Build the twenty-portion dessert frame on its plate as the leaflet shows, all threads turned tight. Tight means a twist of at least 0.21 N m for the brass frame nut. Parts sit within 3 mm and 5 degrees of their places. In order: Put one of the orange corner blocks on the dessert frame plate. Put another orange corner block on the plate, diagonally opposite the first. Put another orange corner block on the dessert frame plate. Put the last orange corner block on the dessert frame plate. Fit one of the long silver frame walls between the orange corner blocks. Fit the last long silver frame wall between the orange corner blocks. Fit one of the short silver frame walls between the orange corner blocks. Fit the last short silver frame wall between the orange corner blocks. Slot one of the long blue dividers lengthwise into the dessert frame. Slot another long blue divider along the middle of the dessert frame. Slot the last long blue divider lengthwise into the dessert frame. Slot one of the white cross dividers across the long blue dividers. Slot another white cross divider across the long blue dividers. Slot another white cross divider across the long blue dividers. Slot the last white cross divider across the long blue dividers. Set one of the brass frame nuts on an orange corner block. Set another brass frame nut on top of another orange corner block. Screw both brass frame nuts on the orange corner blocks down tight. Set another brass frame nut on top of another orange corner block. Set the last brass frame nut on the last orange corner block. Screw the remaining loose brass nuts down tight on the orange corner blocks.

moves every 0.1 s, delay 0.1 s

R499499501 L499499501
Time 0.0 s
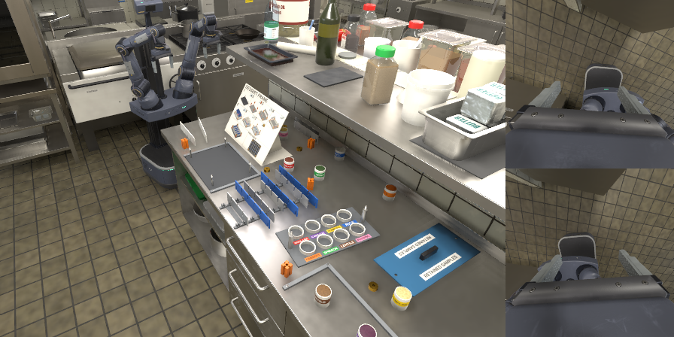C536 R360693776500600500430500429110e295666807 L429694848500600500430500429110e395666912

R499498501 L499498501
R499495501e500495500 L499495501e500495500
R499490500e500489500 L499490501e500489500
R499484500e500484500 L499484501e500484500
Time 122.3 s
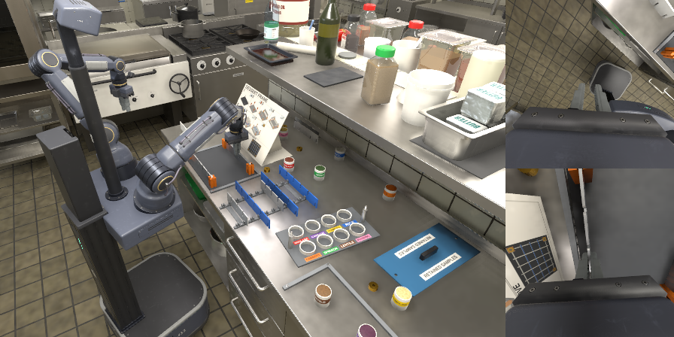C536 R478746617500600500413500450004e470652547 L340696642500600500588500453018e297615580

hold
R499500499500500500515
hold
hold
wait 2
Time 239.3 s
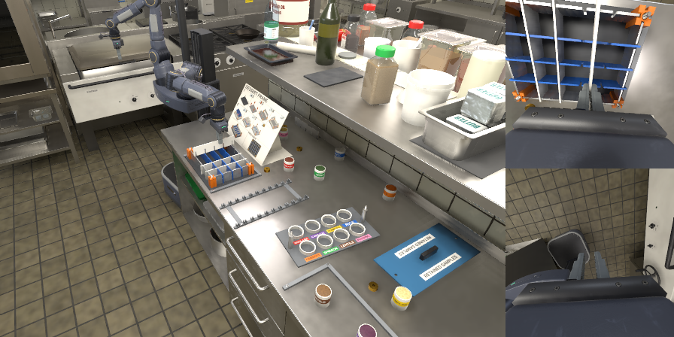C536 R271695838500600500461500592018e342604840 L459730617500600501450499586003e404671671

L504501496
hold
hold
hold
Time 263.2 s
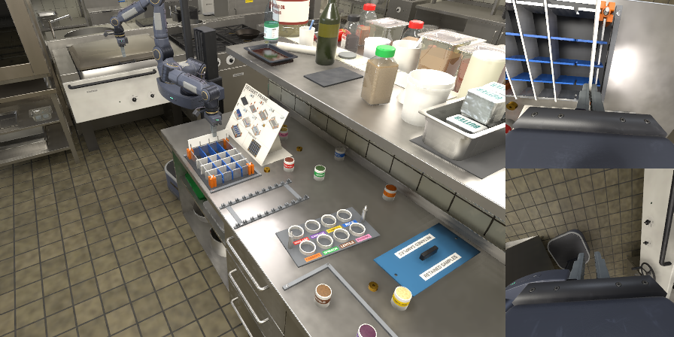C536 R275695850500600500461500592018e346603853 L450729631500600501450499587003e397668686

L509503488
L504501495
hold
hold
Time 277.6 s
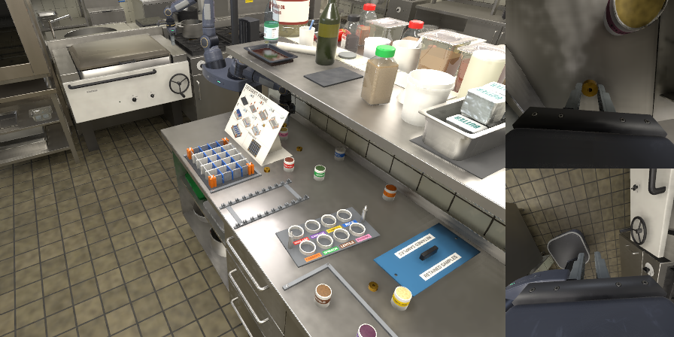C536 R347695918500600500461500592018e418604921 L544749704500600500402500483029e480680751

L476487541e456484506
L472493546e454486509
L471495547e456486512
L469494546e459485514
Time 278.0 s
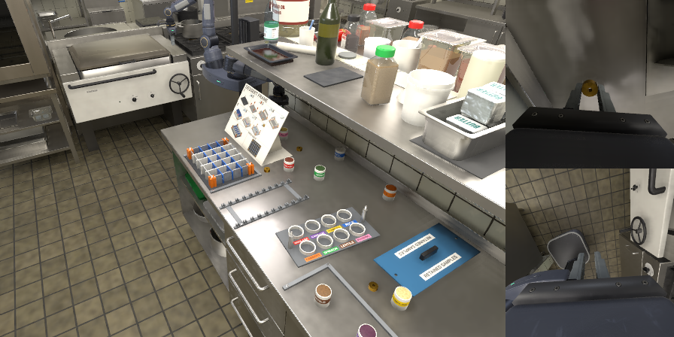C536 R347695918500600500461500592018e418603921 L533745722500600499402500483029e460673755

L467492544e460484517
L466491543e460485520
L464490541e460486523
L462490540e461486526
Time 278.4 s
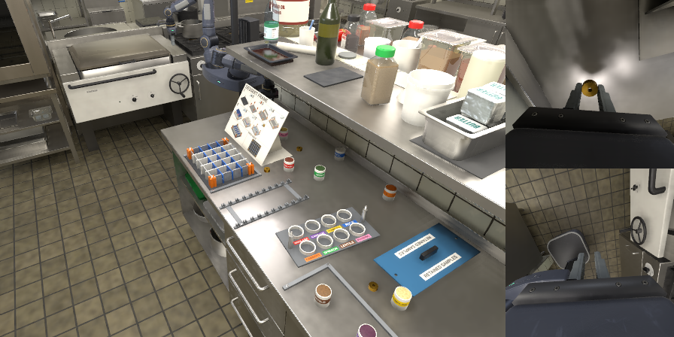C536 R347695918500600500461500592018e418603921 L518742740500600499402500483029e443666764

L463490538e461488529
L464489537e462490532
L468491532e468492530
L474493526e474493527
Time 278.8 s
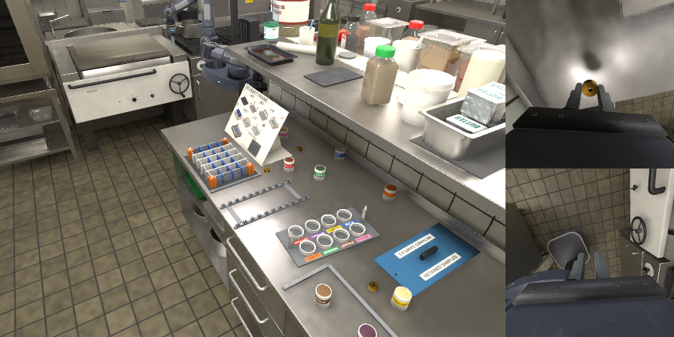C536 R347695918500600500461500592018e418603921 L502737756500600499401500483029e427661777

L481494519e482496521
L489496513
L495498506
L499499502
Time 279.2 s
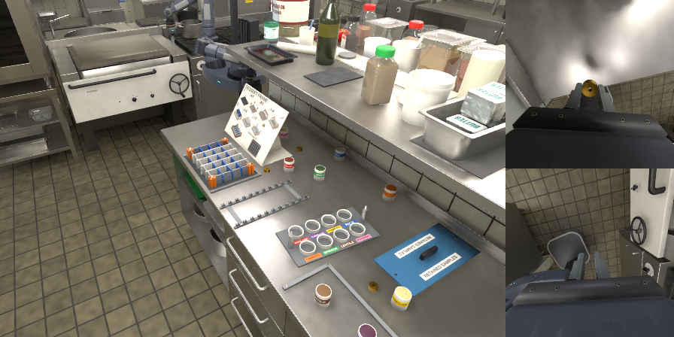C536 R347695918500600500461500592018e418603921 L495735763500600500401500483029e421660784

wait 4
L501500500
hold
hold
hold
B502500500
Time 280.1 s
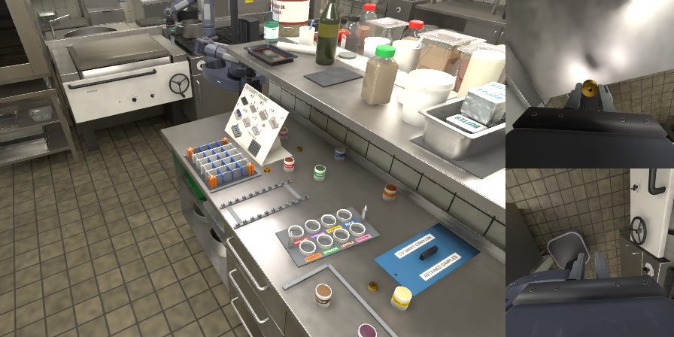C536 R347695918500600500461500592018e418603921 L495735763500600500401500483029e421660784

B507498501
L501500500 B514496503
B521495505
B529493506
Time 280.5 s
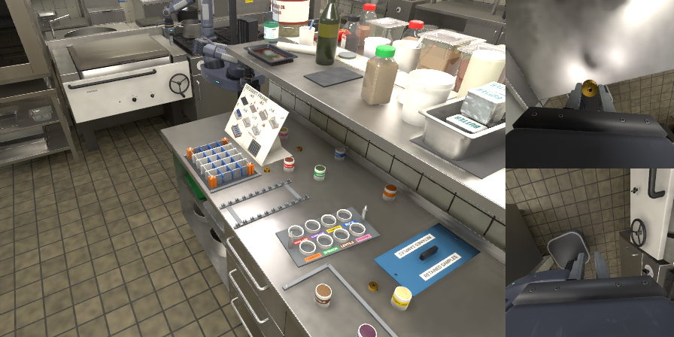C536 R342695915500600500460500592018e413603918 L491735761500600500402500482029e417660780

B536491507
B541490509
B548489510
L500499500 B553488511
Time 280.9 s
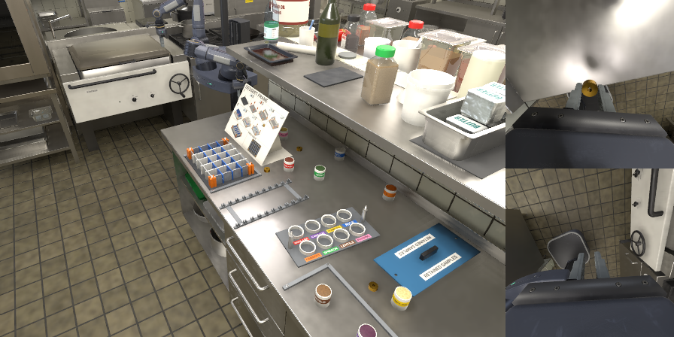C536 R325695904500600500458500591018e395603909 L478735754500600500402500479029e403660771

B557487512
B562485513
B564485513
B566485513
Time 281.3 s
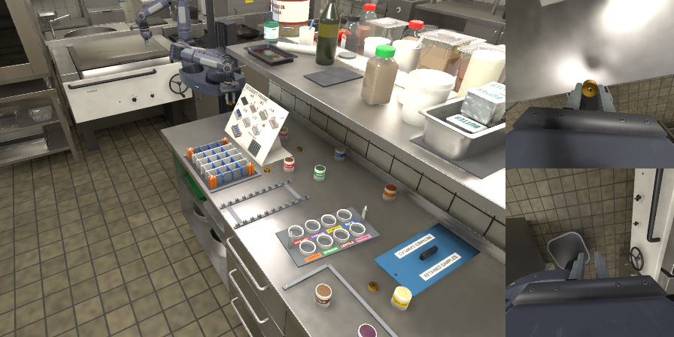C536 R299695886500600500454500589018e370603894 L458735742500600500403500476029e384660756

B569484514
B569484515
B569484515
B568484514
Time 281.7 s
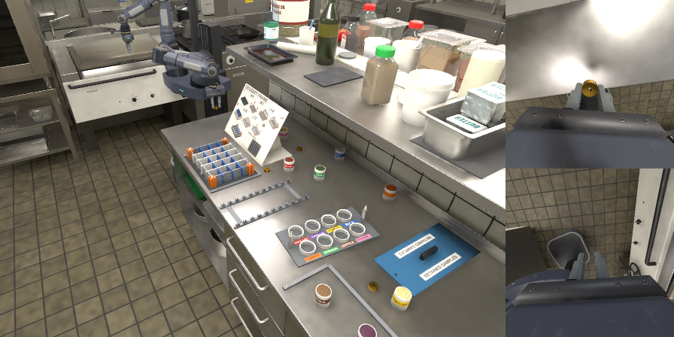C536 R272695864500600500450500587018e342603875 L437735727500600500404500471029e362660739

B566484513
B564485513
B561486513
B557487512
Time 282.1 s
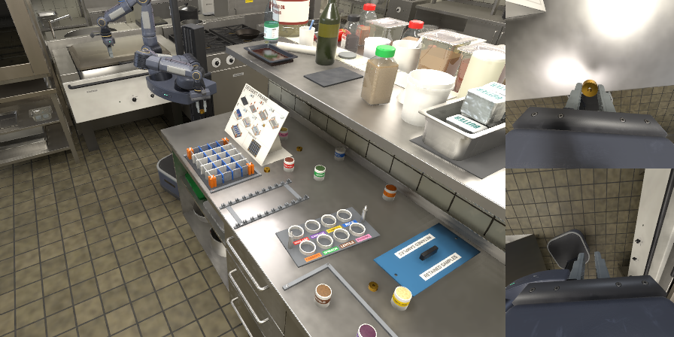C536 R247695843500600500447500585018e317603857 L418735713500600500405500468029e342660721

B552488511
B547489510
B539490508
B533491507
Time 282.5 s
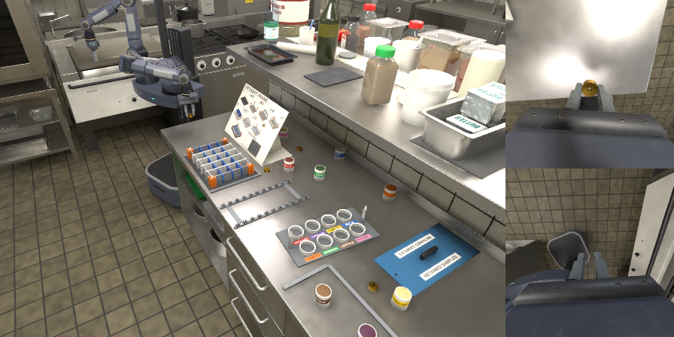C536 R230695827500600500444500583018e299603843 L404735702500600500406500465029e328660708

B526494505
B520496504
B512497502
B505498502
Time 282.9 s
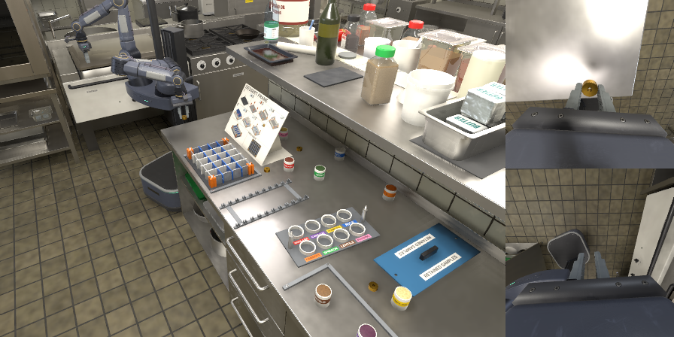C536 R222695820500600500443500582018e292603837 L398735697500600500407500464029e322660702

B505497506
B510493516
B518487528
B525482539
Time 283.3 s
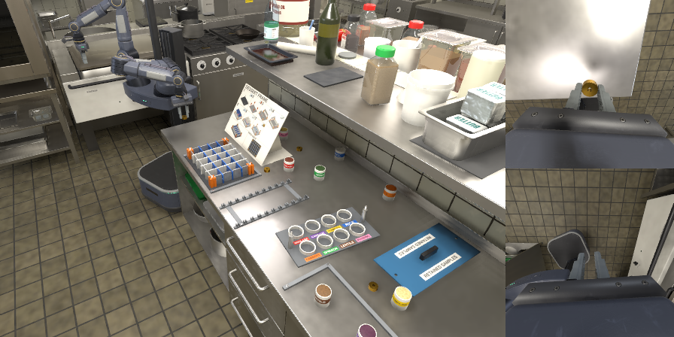C536 R217695813499600500440500580018e285603833 L399735699500600500409500459029e322660700

L498499500 B532478549
B538475557
B543472566
B546470571
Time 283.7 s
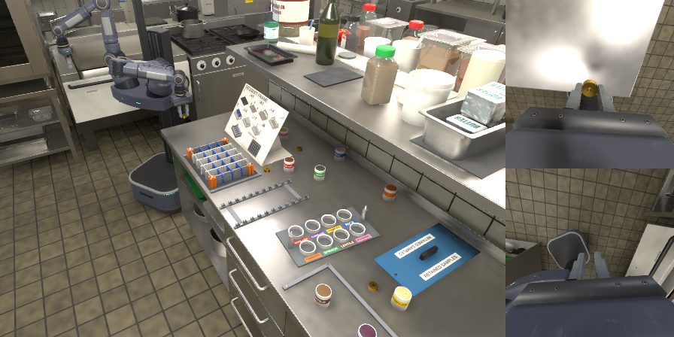C536 R200695785500600500427500568018e264603817 L398735703500600500417500444029e322660692

B550468576
B552467577
B552467578
B550468575
